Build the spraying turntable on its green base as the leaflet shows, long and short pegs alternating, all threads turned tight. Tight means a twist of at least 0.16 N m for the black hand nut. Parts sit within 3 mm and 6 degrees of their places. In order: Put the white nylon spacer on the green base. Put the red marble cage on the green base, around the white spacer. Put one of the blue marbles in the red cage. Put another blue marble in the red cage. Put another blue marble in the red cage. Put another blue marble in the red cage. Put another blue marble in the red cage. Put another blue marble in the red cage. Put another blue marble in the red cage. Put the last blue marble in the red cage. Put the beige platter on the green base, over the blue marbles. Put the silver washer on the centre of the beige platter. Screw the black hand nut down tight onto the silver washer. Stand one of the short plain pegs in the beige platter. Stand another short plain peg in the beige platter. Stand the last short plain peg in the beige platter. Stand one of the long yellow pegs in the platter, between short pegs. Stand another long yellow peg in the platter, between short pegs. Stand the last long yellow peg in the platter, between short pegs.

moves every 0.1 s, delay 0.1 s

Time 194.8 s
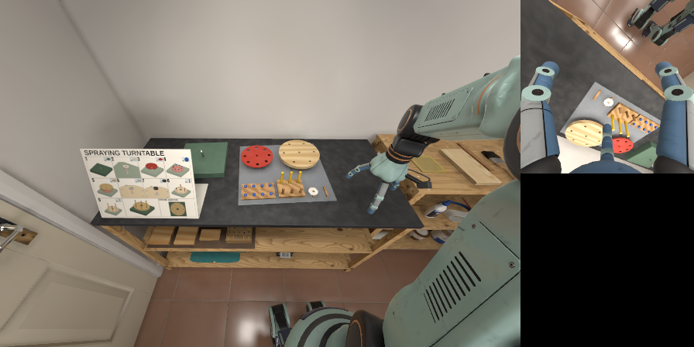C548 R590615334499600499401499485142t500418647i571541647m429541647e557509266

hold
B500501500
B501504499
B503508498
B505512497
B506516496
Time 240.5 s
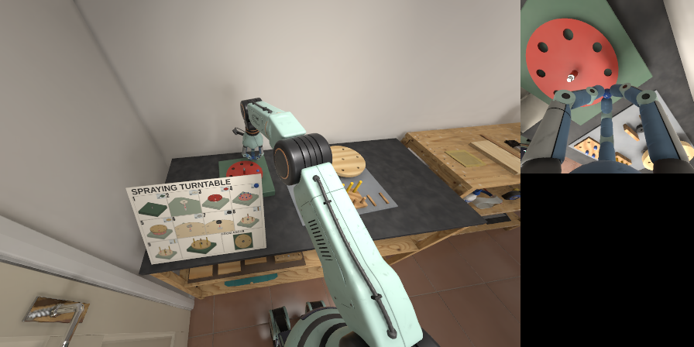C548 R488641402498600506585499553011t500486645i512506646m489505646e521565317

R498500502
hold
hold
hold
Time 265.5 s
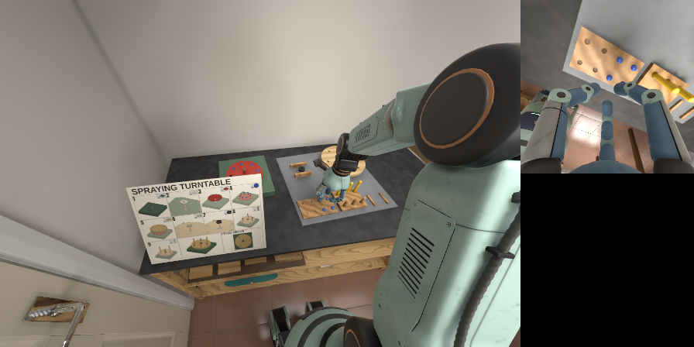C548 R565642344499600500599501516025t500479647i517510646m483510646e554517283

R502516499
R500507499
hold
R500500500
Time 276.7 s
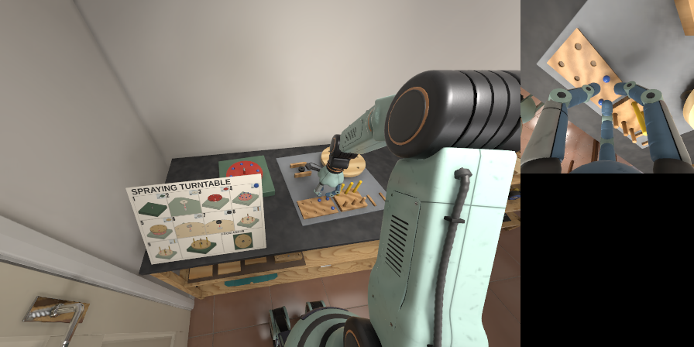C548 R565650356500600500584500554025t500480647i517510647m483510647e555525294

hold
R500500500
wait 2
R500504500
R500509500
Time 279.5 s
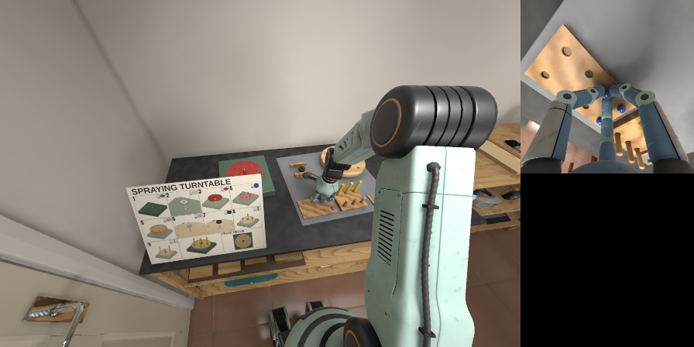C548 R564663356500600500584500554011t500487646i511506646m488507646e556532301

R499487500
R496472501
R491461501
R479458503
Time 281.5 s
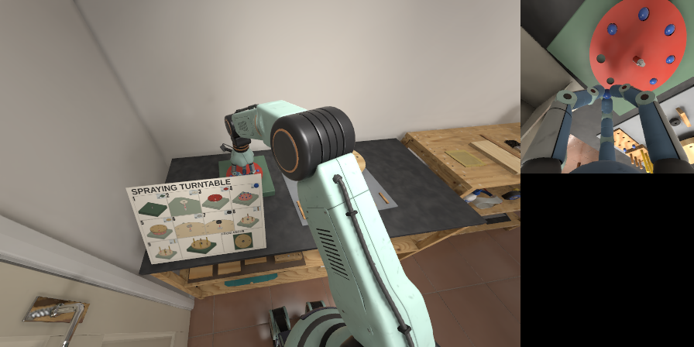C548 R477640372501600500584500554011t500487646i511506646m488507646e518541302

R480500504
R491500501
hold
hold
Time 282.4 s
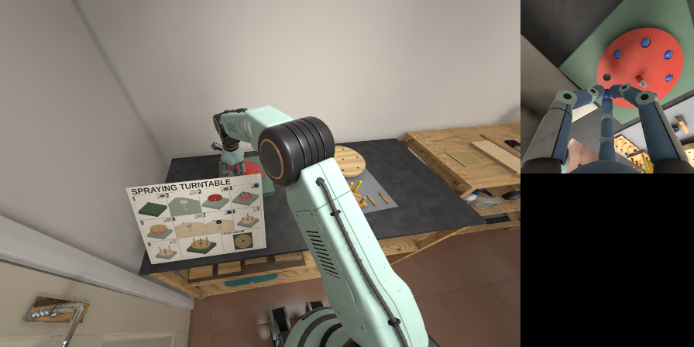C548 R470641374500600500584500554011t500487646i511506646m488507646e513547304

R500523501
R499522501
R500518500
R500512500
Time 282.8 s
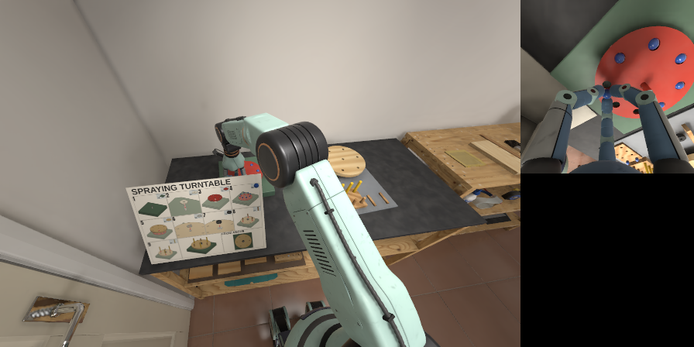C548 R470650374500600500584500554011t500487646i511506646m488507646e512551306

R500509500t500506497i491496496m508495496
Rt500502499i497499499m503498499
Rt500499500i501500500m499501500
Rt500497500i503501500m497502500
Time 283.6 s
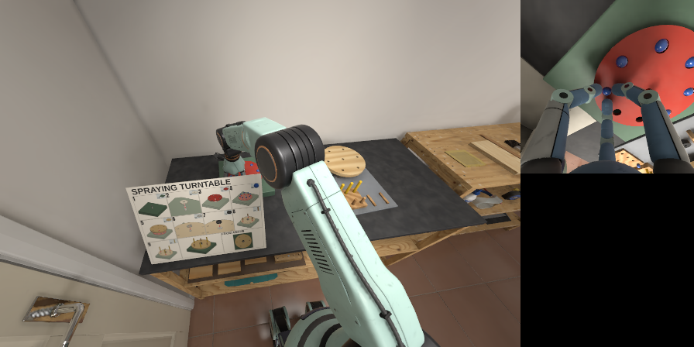C548 R470654374500600500584500554021t500481646i515509647m484509647e511553307

hold
hold
R500494500
R502487499
R511480496500501500500
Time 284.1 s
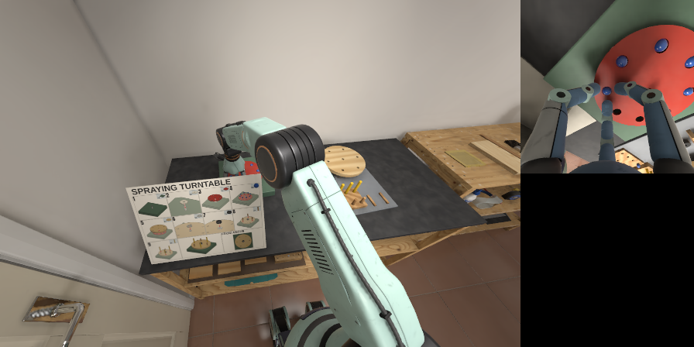C548 R470653374500600500584500554025t500480646i518510647m482510647e511552307

R523478493500503500500
R536486490500504500500
R547496487500504500500
R553500486499505500500
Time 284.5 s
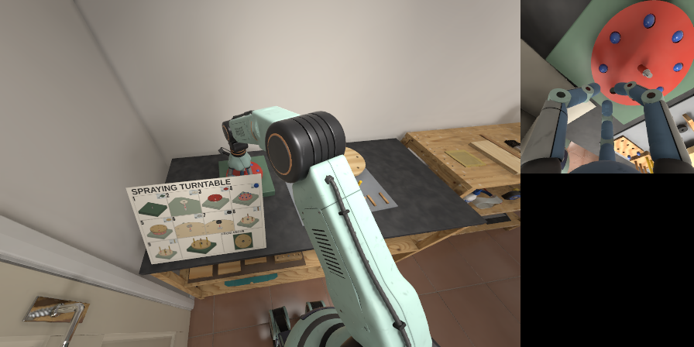C548 R479645371500600500586500551025t500480646i518510647m482510647e517543303

R553500486499505500500
R551500485500505500500
R552500485500505499500
R553500485499505499500
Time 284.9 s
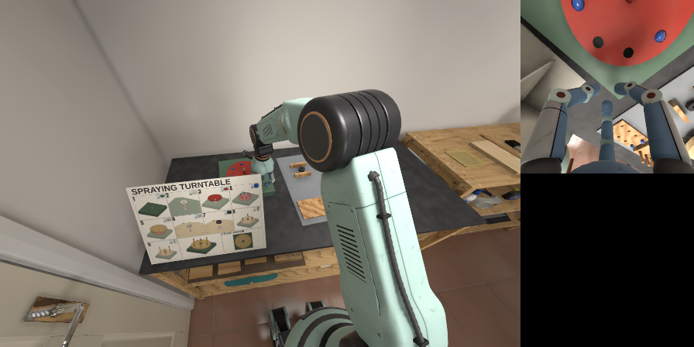C548 R502645365499600501590501544025t500480646i518511647m482510647e529532298

R552501485499505499500
R552501486500505499500
R552500486500505500500
R553500485500505500500
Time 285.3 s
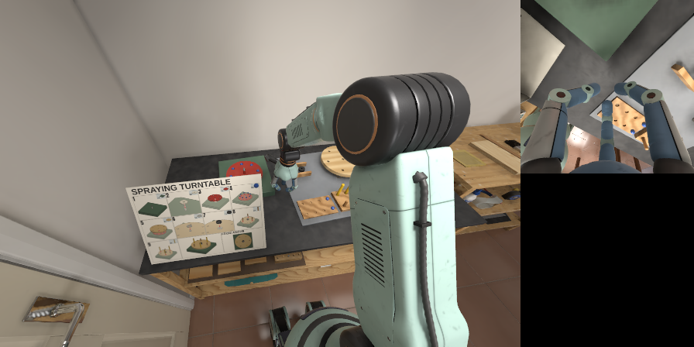C548 R525645359499600500593500537025t500480646i518511647m482510647e539525294

R553500485499505499500
R552500485499505499500
R552500486500505499500
R553500486500505499500
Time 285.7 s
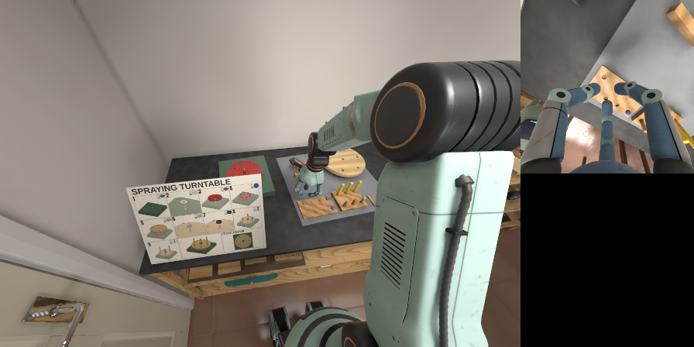C548 R548645353499600500595501530025t500480646i518511647m482510647e548522290

R552501486500505499500
R546504487499504499500
R540507489499503499500
R524511493500502499500
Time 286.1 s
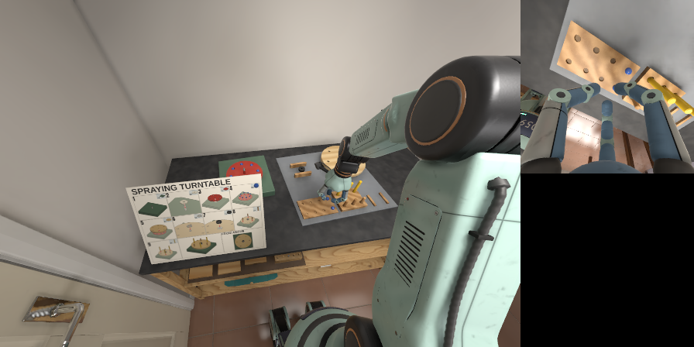C548 R570646347499600500597501523025t500480646i518511647m482510647e557520287

R510512497
R502508500
R500503500
hold
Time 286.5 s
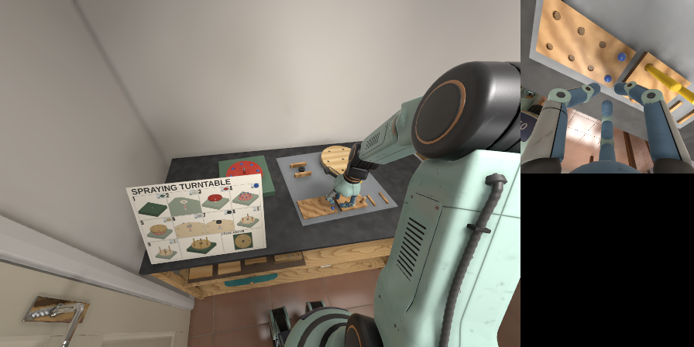C548 R577650345500600500598500521025t500480646i518511647m482510647e560522289

hold
hold
R500504501
R500509501
R500517501
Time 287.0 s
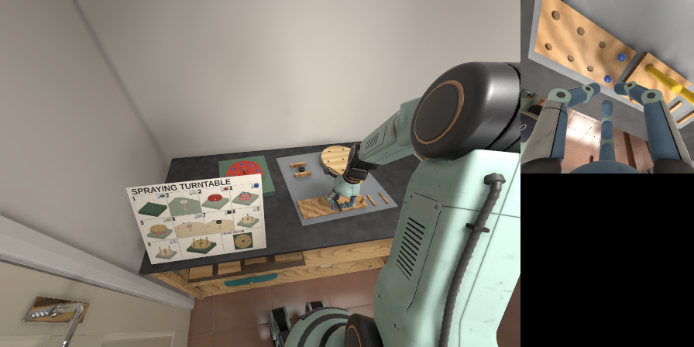C548 R577651345500600500598500521025t500480646i518511647m482510647e560522290

R499523501
R500521501
R500517500
R500513500
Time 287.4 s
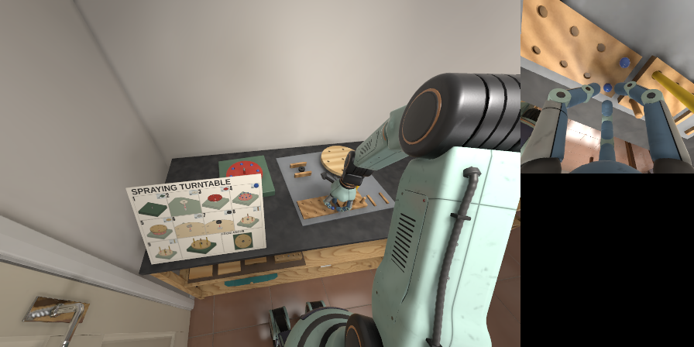C548 R577659345500600500598500521025t500480646i518511647m482510647e561527295

R500510500
hold
Rt500504500i496497500m504498500
hold
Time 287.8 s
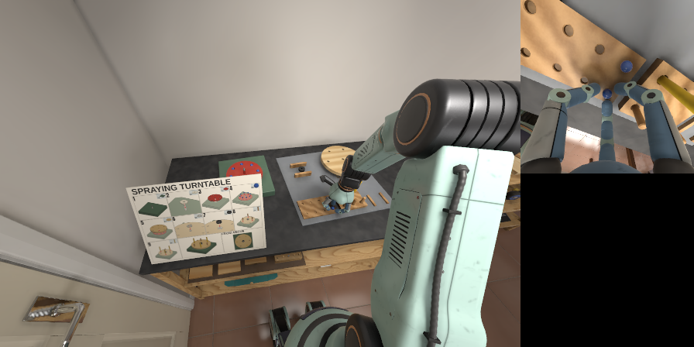C548 R577663345500600500598500521025t500480646i517510647m482510646e562529297

Rt500504500i496497500m504498500
Rt500504500i495497500m504498500
Rt500504500m504498500
Rt500504500i495497500m504498500
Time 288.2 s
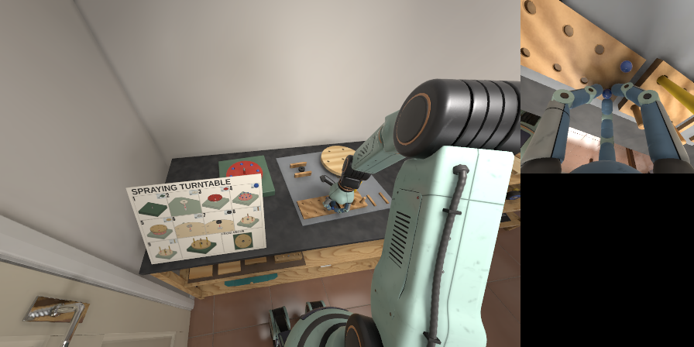C548 R577663346500600500598500521016t500484646i513508647m486508646e562529297

R499503499t500501500i498499499m502499499
Rt500504498i494497497m506497497
Rt500507496i490494494m510495494
Rt500508496i489493493m511494494
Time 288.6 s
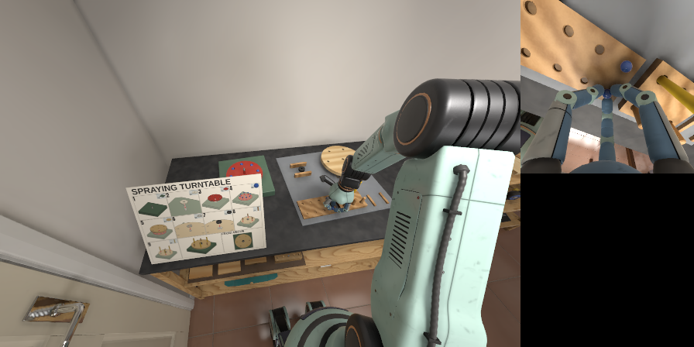C548 R577663346500600501598500521012t500486647i512507647m487507647e562528297

hold
Rt500506497
hold
hold
R500495499
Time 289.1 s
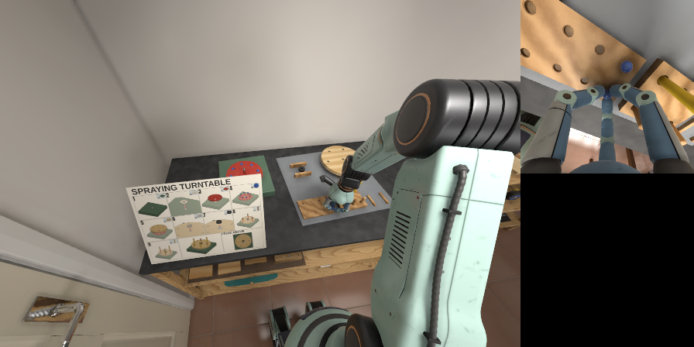C548 R577663345500600501598500521011t500487646i511506646m488507646e562529297

R499486499
R496472501
R491461503
R479458506
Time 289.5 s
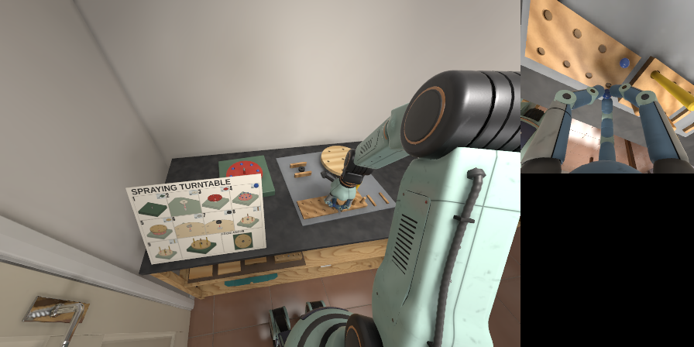C548 R576655346500600501598500521011t500487646i511506646m488507646e560525293

R467463510
R457476513i490495495
R450487516499501501500
R446495517
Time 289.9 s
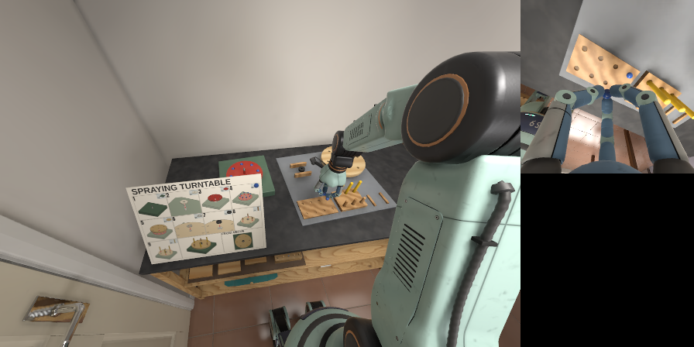C548 R560641350500600500598500521011t500487646i511506646m488507646e553519286

R447499516
R447500516
R446501516
R446500517
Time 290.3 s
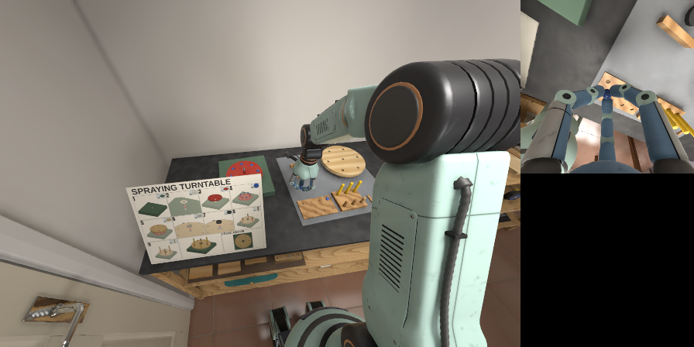C548 R536640357500600500598500520011t500487646i511506646m488507646e545521289

R446500517
R447500516
R447500516
R447500516
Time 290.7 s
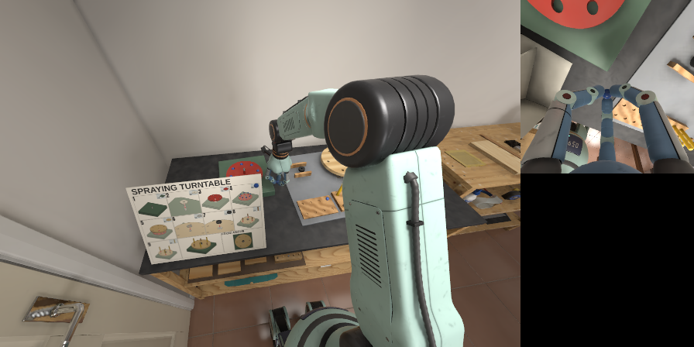C548 R513640364501600499598500520011t500487646i511506646m488507646e535527295

R447500516
R450500515
R455500514
R467500510
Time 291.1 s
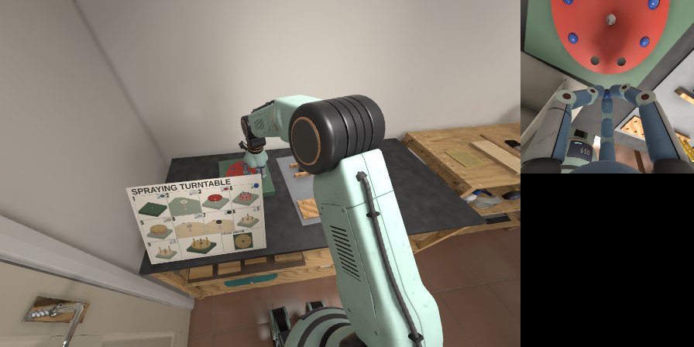C548 R490640371500600499598500520011t500487646i511506646m488507646e525536300

R481500506
R492500503
R498500500
hold
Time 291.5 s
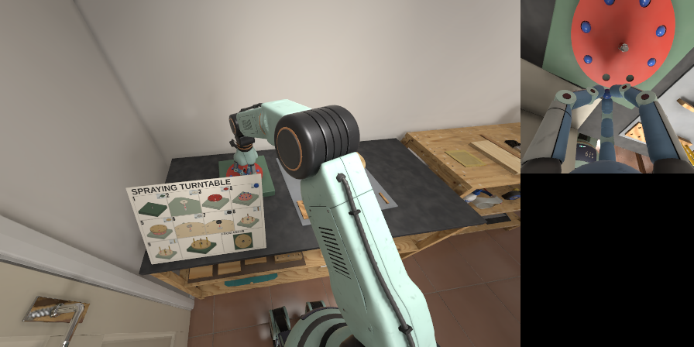C548 R483640373500600499598500520011t500487646i511506646m488507646e520541303

hold
Rt500507497i489495495m509494495
hold
hold
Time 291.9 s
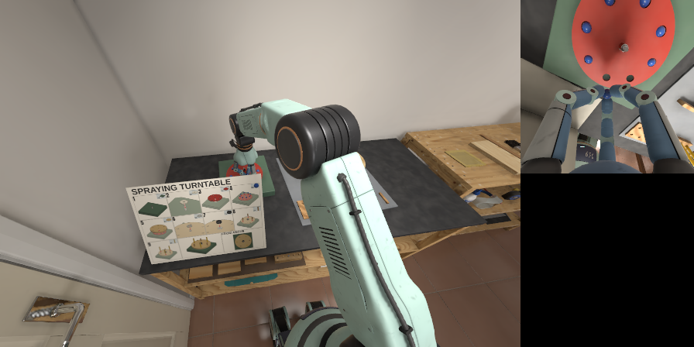C548 R483640373500600500598500520011t500487646i511506646m488506646e520541303

R500505500
R499510500
R499518499
R499523499
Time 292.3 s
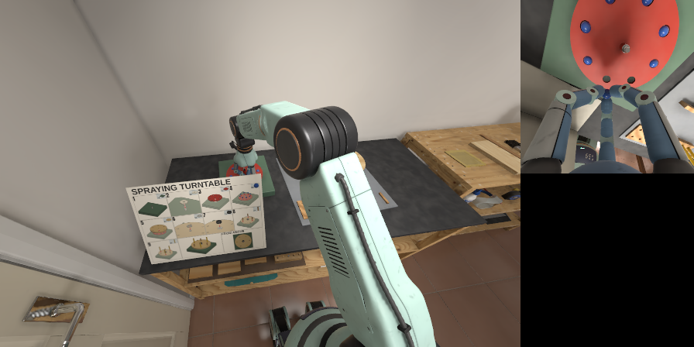C548 R483643373500600500598500520011t500487646i511506646m488506646e519541303

R499522499
R499518500
R500513500
R500510500t500506497i493496496m508496496
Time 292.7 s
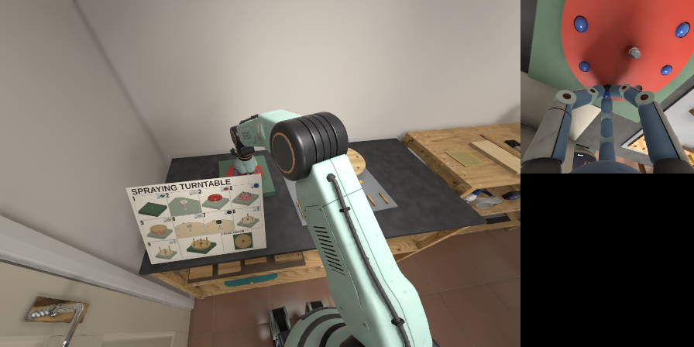C548 R482652372500600499598500520011t500487646i511506646m488506646e518545306

R500505500t500502499i497499499m503499499
Rt500499500i501501500m499501500
Rt500497500i503502500m497501500
Rt500495500i504502500m496502500
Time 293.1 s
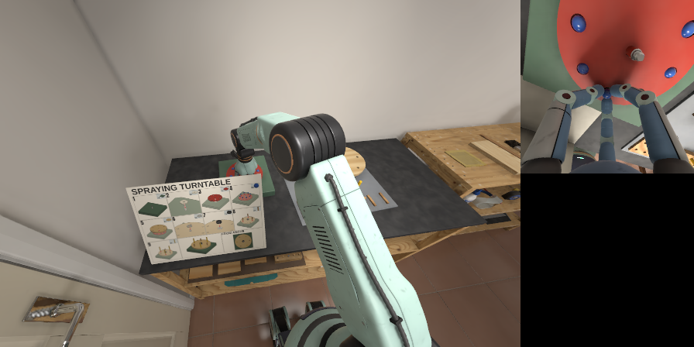C548 R482654372500600500598500520014t500485646i512507647m487507646e518546306

Rt500494500i506503500m495503500
Rt500496500i504502500m497502500
hold
Rm500501500
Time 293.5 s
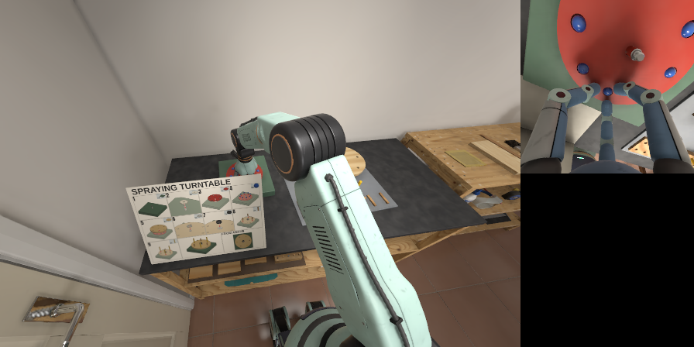C548 R482654372500600500598500520025t500480646i517510647m482510646e518546306

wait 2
R500493500
R503488500
R516488497
R532492494
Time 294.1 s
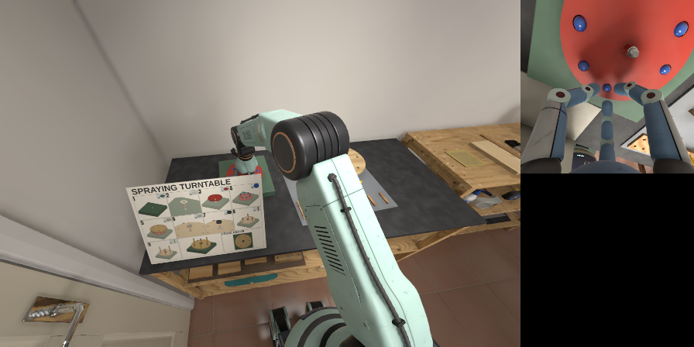C548 R484651372500600500598500521025t500479646i517510647m483510646e519545305

R545495493
R551499491
R554500491
R554500491
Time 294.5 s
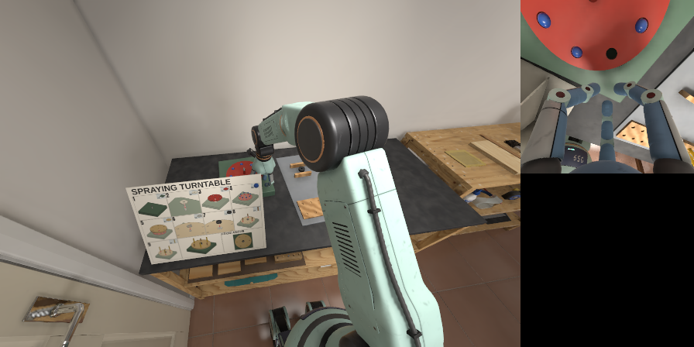C548 R503649369499600500598501520025t500479646i517510647m483510646e528537302

R554500490
R554500490500499499500
R554500491
R553500491
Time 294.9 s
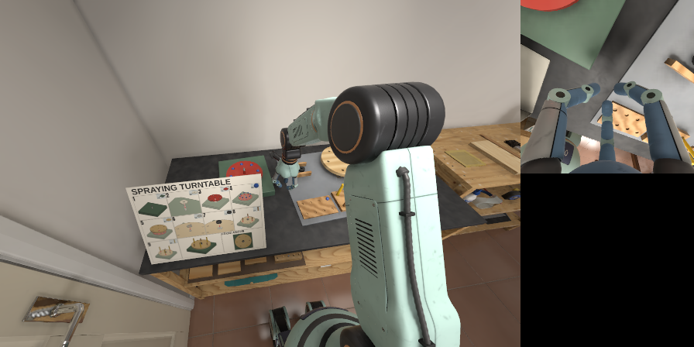C548 R527649365499600500598501521025t500479646i517510647m483510646e538530299

R554501491
R554501491
R553500491
R553500491
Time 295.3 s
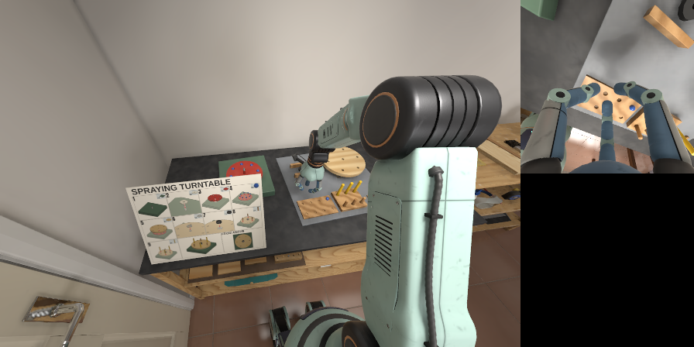C548 R551649361499600500598501521025t500479646i517510647m483510646e549527297

R551500491
R544500493
R530502495
R517504497
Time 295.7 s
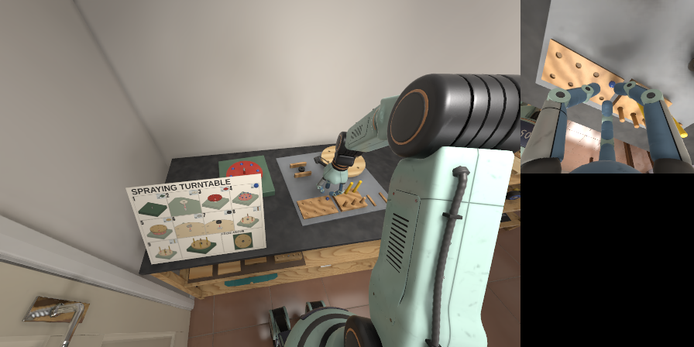C548 R571649358499600500598501521025t500479646i517510647m483510646e558526295

R507504499
hold
hold
hold
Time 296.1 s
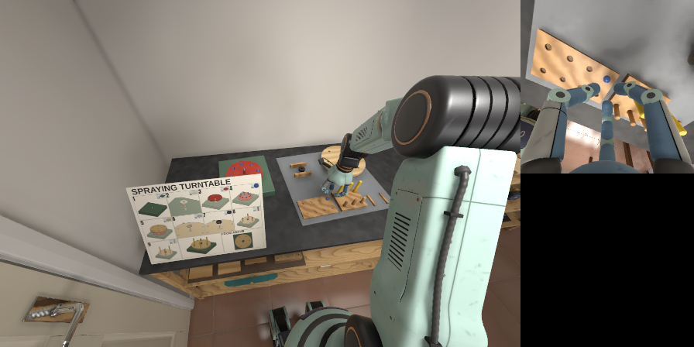C548 R574650358500600500598500521025t500479646i517510647m483510646e560527296

hold
R499504500
R499509500
R499517500
R499522500
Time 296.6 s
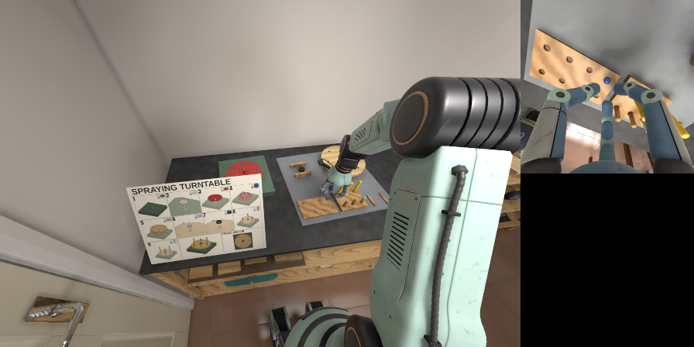C548 R574652358500600500598500521025t500479646i517510647m483510646e560528297

R500522500
R500517500
R500513499
R500509500
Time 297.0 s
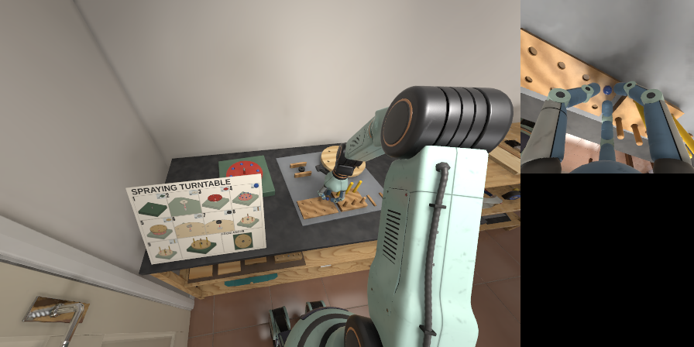C548 R574661357500600500598500521025t500479646i517510647m483510646e561532301

R500505500
hold
Rt500504500i496498500m503498500
hold
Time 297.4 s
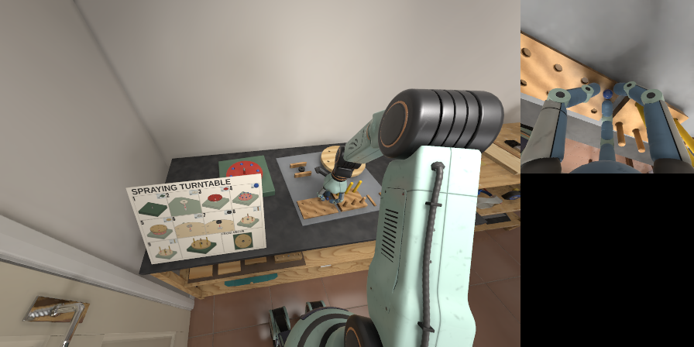C548 R574663358500600500598500521024t500480646i517510646m483510646e561534303

hold
Rt500504500i496498500m503498500
Ri496498500m503498500
Rt500504500i496498500m503498500
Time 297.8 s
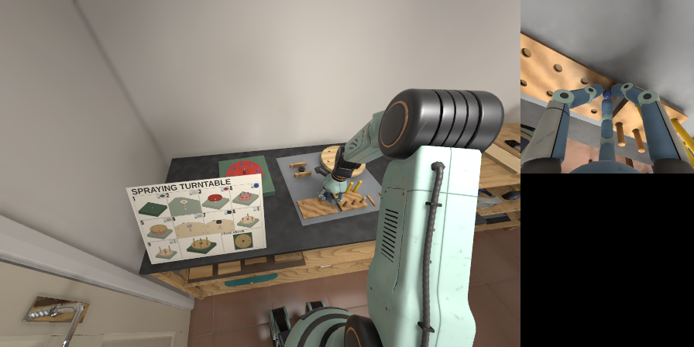C548 R574663358500600500598500521015t500485646i513508646m486508646e561534303

Rt500504500i501500500m500501500
Rt500501500i498499499m502500499
Rt500503498i494496497m506497497
Rt500505497i489493494m510494495
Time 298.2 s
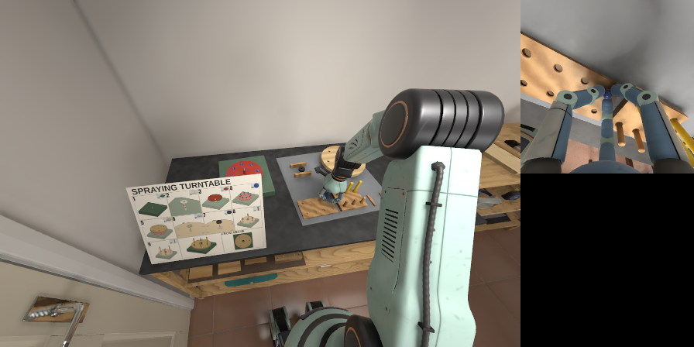C548 R574663358500600500598500521013t500487646i512508647m486508646e561533302

Rt500507496i488493493m511493494
Ri489494494m510494495
hold
Rt500506497
hold
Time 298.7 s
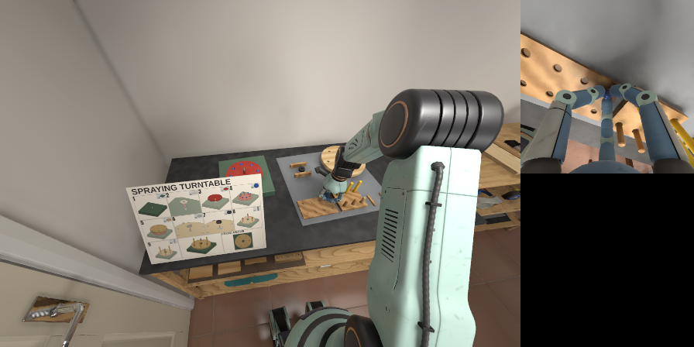C548 R574663358500600500598500521011t500487645i511506646m488507646e561534303

R500500499
R500495499
R499486499
R496472501
R491461503
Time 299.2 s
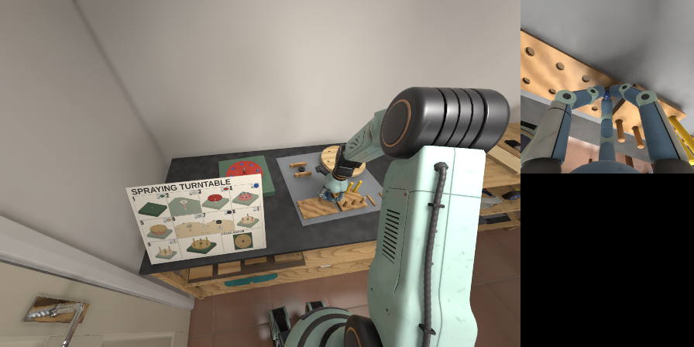C548 R574661357500600500598500521011t500487646i511506646m487506646e560532301

R480459506
R468463509
R456474513
R450487515
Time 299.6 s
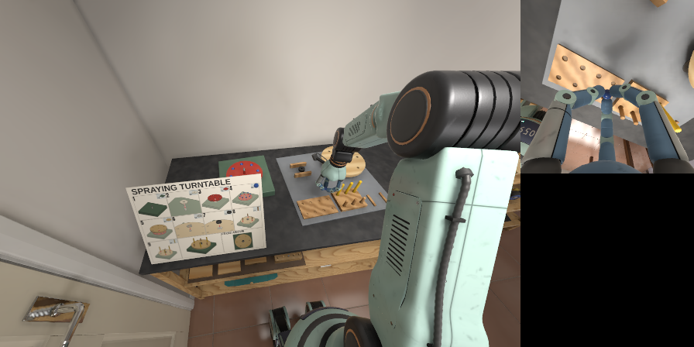C548 R565644360500600501598500521011t500487646i511506646m487506646e555525293

R447495516
R448499515
R447500515
R448501516
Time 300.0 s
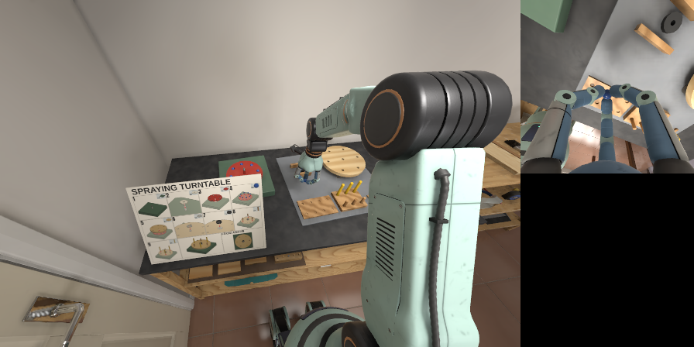C548 R543640366501600500598500521011t500487646i511506646m487506646e546526295

R448501516i490496495m510495495
R447500516
R447500515
R448500515
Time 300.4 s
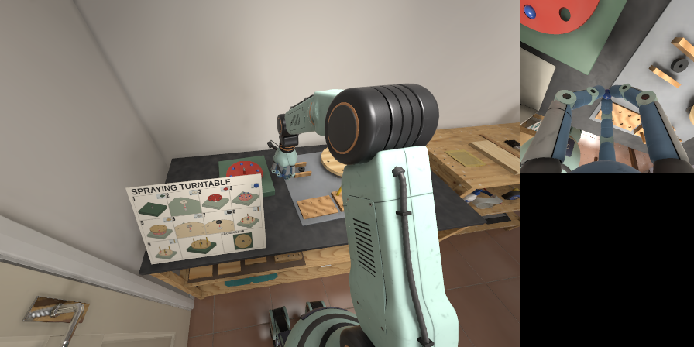C548 R519640373501600500598499521011t500487645i511506646m487506646e536532300

R451500514
R456500513
R469500509
R481500506
